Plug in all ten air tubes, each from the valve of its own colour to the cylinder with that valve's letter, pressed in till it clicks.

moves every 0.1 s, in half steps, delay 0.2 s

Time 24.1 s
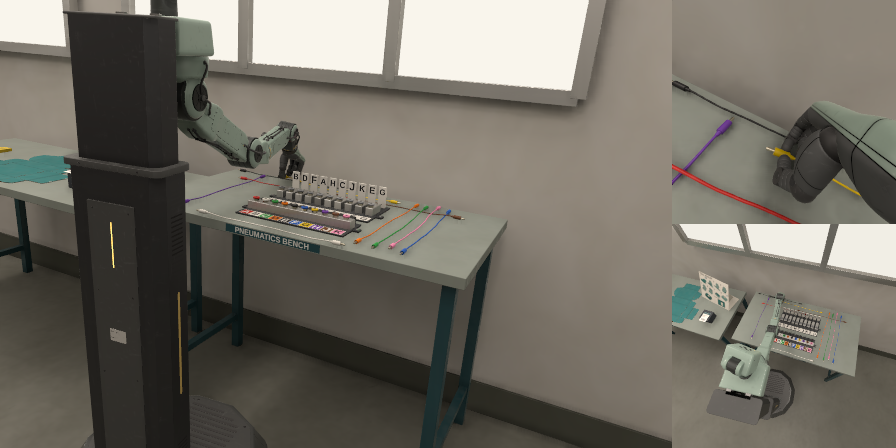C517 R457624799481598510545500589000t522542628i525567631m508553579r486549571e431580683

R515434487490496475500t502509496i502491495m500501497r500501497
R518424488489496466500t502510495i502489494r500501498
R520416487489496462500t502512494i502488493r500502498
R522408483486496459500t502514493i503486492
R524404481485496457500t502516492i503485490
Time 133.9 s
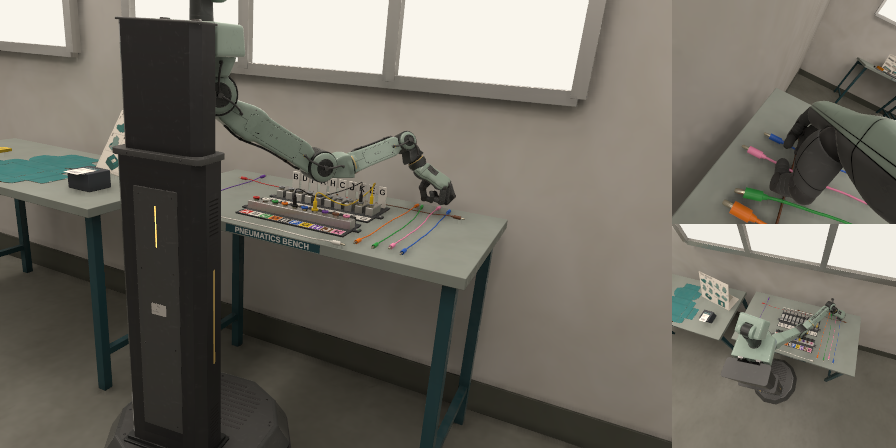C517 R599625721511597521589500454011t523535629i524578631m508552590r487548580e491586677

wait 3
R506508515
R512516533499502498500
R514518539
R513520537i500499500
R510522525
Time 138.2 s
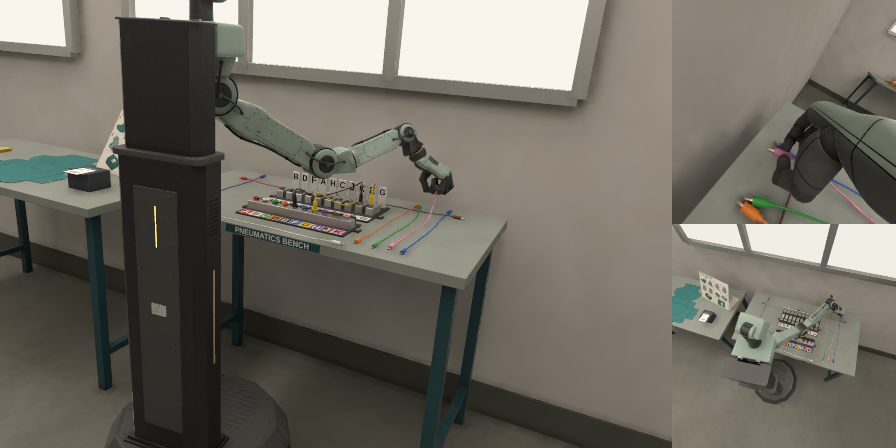C517 R599615726511597520596495472000t522542628i525567631m508553576r487551568e491585677

R498442479490460490500
R497440478489460488500
R496438473491460487500
R494436473491460487500
R490434468489462483500
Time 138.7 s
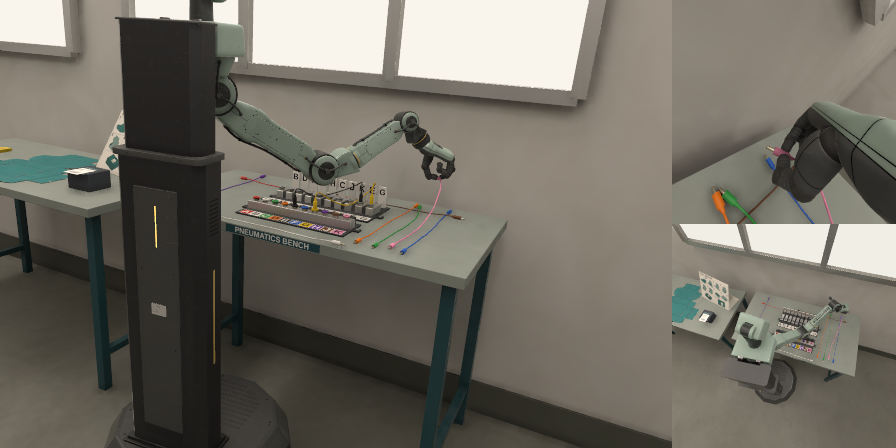C517 R599599720514598515598484511000t523542628i525566631m508554576r487552568e493587670

R488432465489462481500
R484432462489464481500
R479434459490466478500
R474436455489466476500
R470440453488468475500
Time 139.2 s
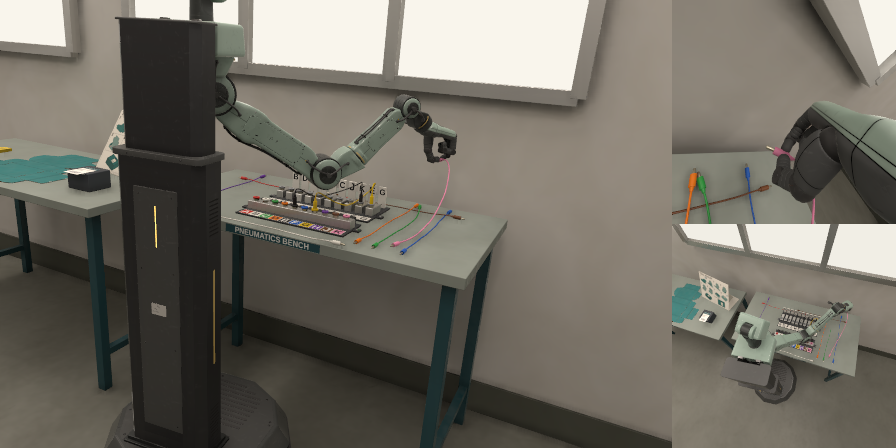C517 R596578710529595512581469550000t523542628i525566631m508554576r487552568e496589661

R466442450488470472500
R464444450487472470500
R462446448486474468500
R461448447486476468500
R458452446484476470500
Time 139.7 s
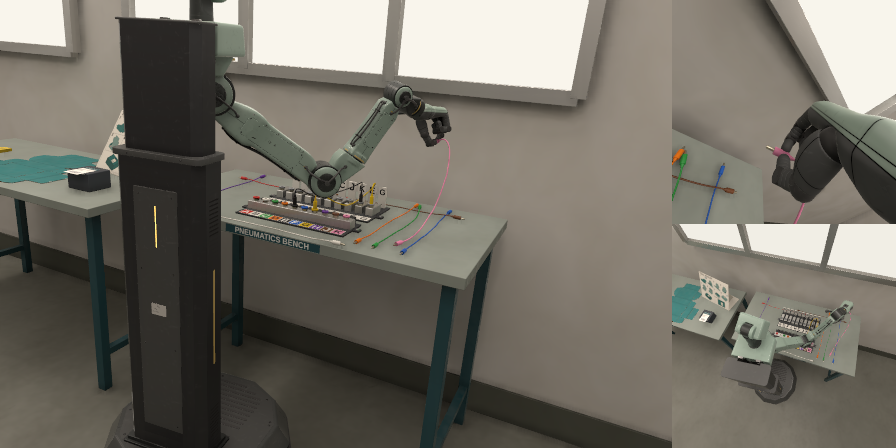C517 R588563697550586512555458572000t523542628i525566631m508554576r487552568e495593652

R457456447483478468500
R460458448484480465500
R460460448482480466500
R462460448483480468500
R464460450482482466500
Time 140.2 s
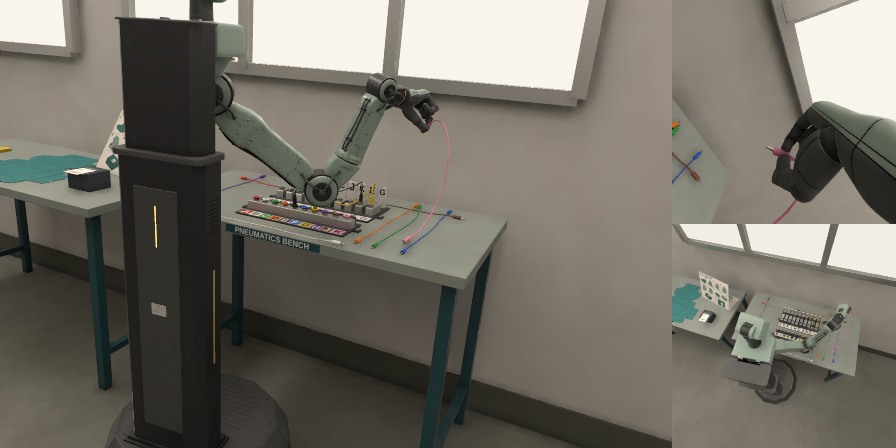C517 R577549682573567513523458588000t523542628i525566631m508554576r487552568e494597641

R465462451482484466500
R466464453482484466500
R467466452482486466500
R469466454480486467500
R471466454481486469500
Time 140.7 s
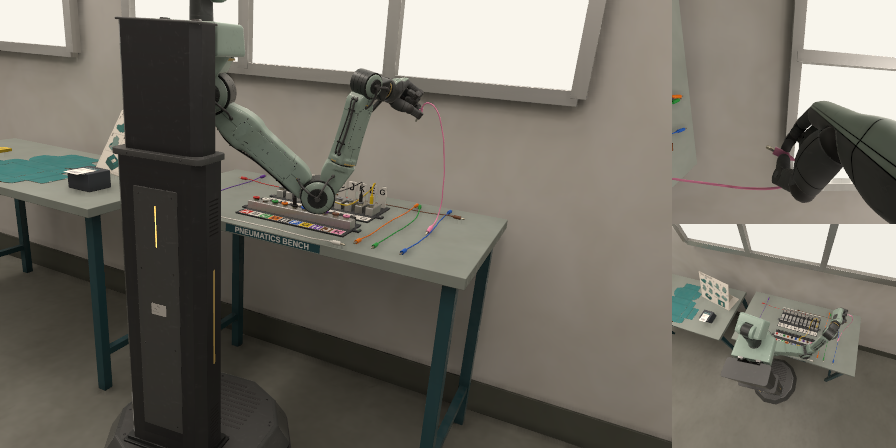C517 R566535668591538517493474596000t523542628i525566631m508554576r487552568e493599629

R472464456485488471500
R473464453487492477500
R475464452492494484500
R477466455496496491500
R480470460t501515492i503486491r500500499
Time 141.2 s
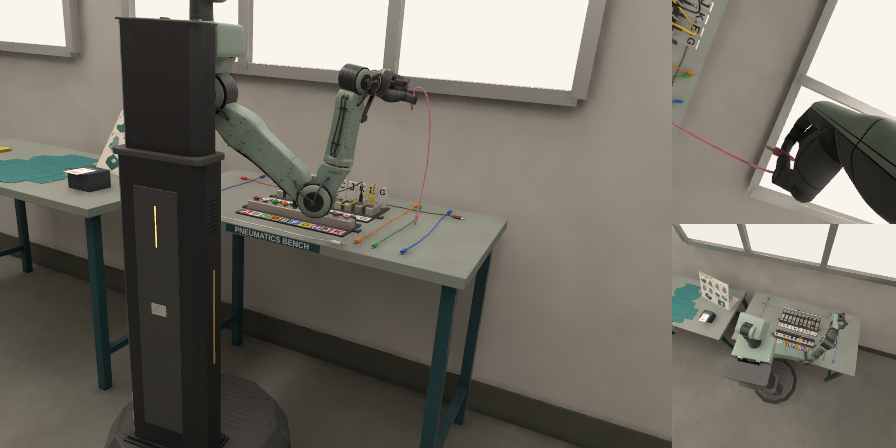C517 R559526656596519522480490597000t523542628i525566631m508554576r487552568e493596616

R483472468t501513493i503488492
R486478476t501509496i502492495m500500499
R493488486501500502500t500506497i499493496
hold
Rt501507497i500493496
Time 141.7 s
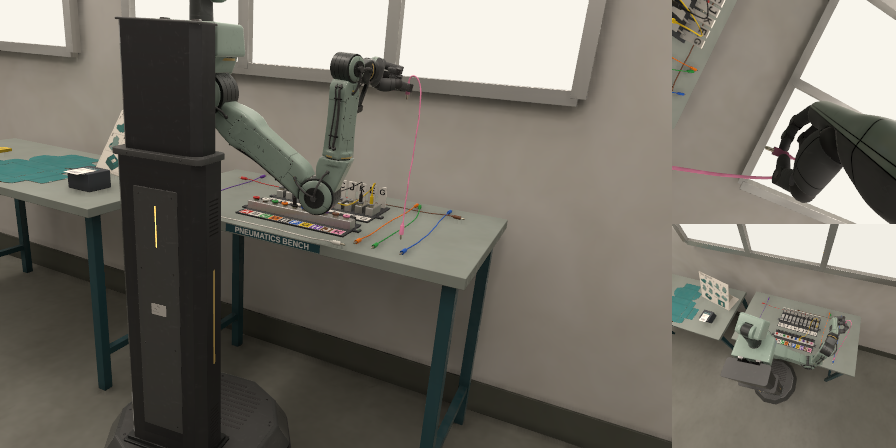C517 R554518647596517523478491597000t523542628i526566631m508554575r487552567e495591608

R499500503
hold
hold
hold
B495500500
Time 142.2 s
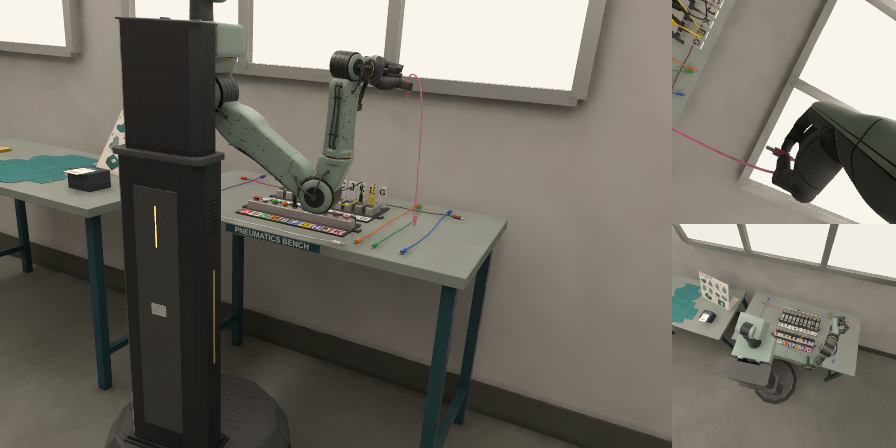C517 R554518647596517523478491597000t523542628i525566631m508554575r487552567e495591608

B487500500
B477500500
B469500500
R497498492500500500500 B461500500
B454500500
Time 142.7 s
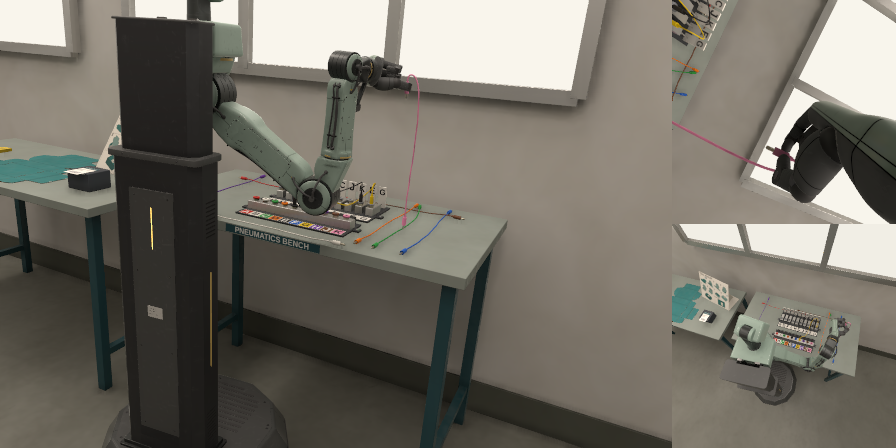C517 R552518641596517523478491597000t523542628i525566631m508554575r487552567e492591599

R499498498 B449500500
B445500500
B442500500
B441500500
B441500500
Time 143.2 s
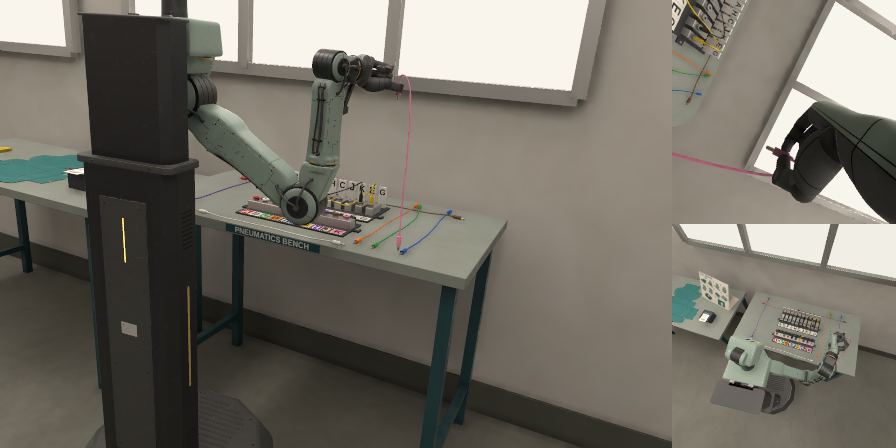C517 R542518614596517523478492597000t523542628i525566631m508554575r487552567e482591572

B443500500
B447500500
B451500500
B457500500
B464500500
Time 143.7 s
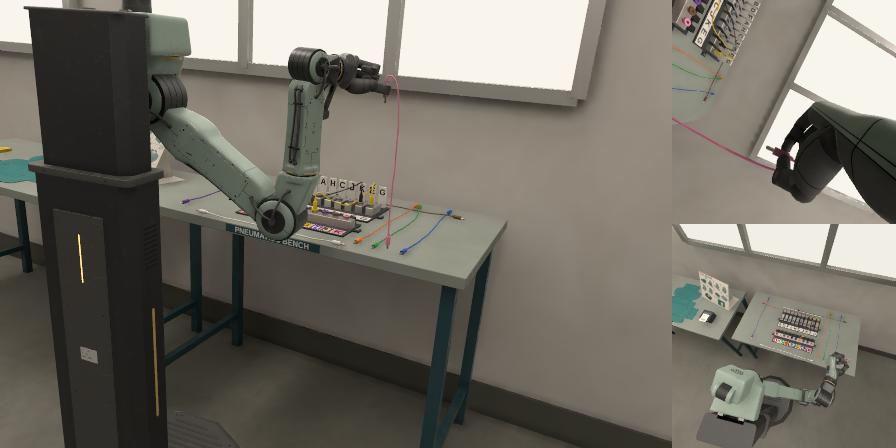C517 R530518582596517523478491597000t523542628i525566631m508554575r487552567e471591543

B472500500
B481500500
B490500500
hold
hold
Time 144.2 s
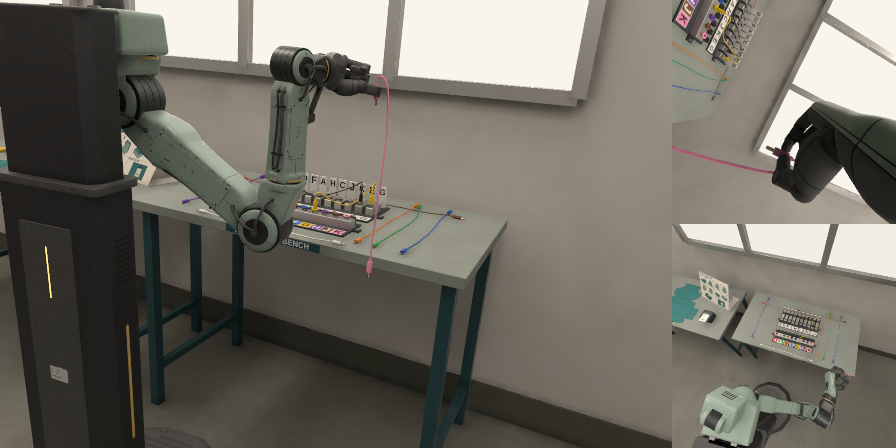C517 R525518569596517523478491597000t523542628i525566631m508554575r487552567e466591530

hold
hold
hold
hold
R490500507500496500500
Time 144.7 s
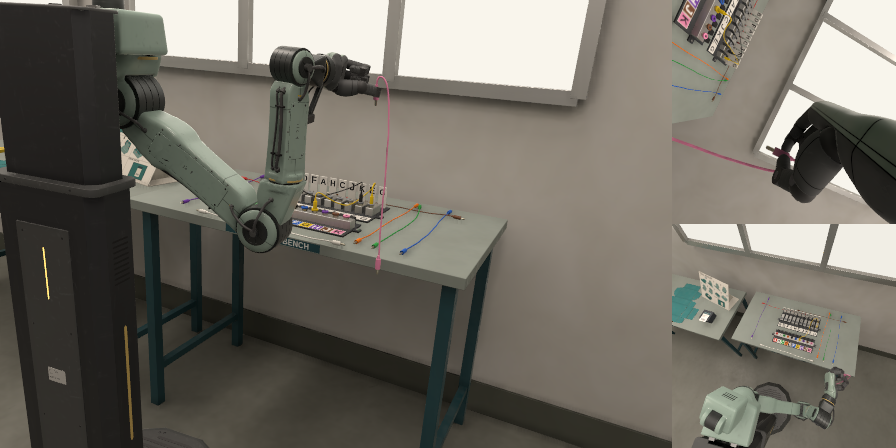C517 R526518569596517523478491597000t523542628i525566631m508554575r487552567e467591530

R478502515500492500500
R471502517501488497500
R465500524501484497500
R460502527500484500500t501508496m500500501
R455506530500484500500
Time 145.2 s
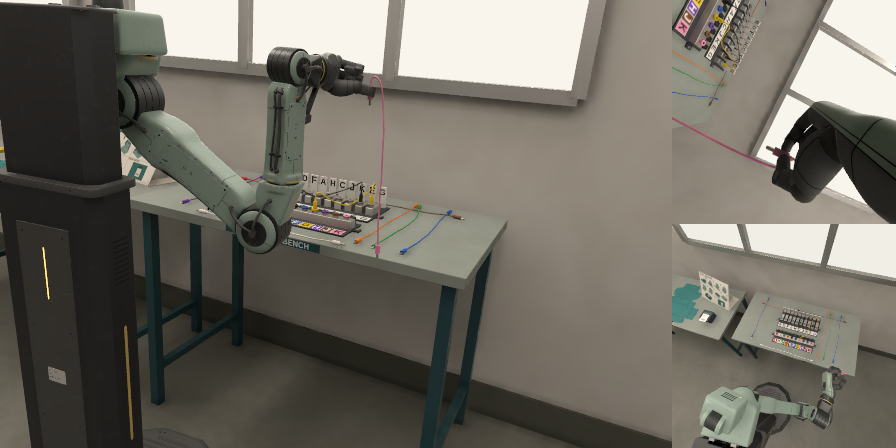C517 R520518573594516530471492595000t523542628i525566631m508554575r487552567e466592530

R450512534501482497500
R447522536501480497500
R450542534500480500500
R459562528498480501500t501510496i502491495
R475580517497480502500t501511495i502489494
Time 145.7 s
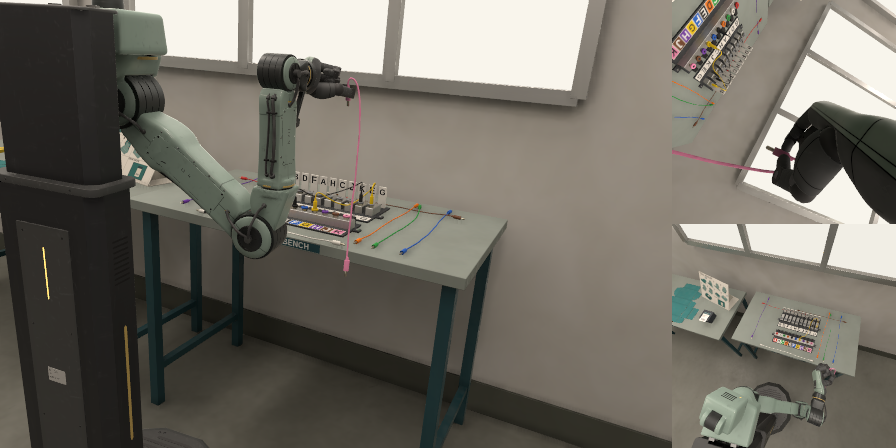C517 R505524583587514547454492588000t523542628i525566631m508554576r487552567e461598532

R488592508498480504500t502513493i503488492
R497592502498482504500t502515492i503486491
R501586497499482503500t502516492i502484490
R502574496499480503500t502516491
R503562501499484503500
